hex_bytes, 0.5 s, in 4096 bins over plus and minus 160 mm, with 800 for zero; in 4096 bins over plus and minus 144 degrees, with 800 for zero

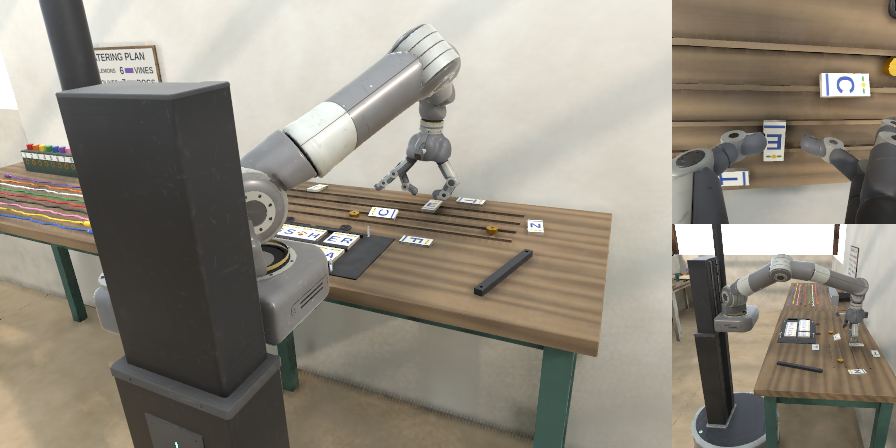R 209 472 1308, -9 100 4, -87 -9 49, 40, tips 0 -33 158, 30 123 159, 0 31 160, -30 125 157. Base. Camera 1382, -2 38 92, 100 6 0

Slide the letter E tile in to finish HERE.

6DC7818AE809800801BC2800800800800800800800800800800800800800800800
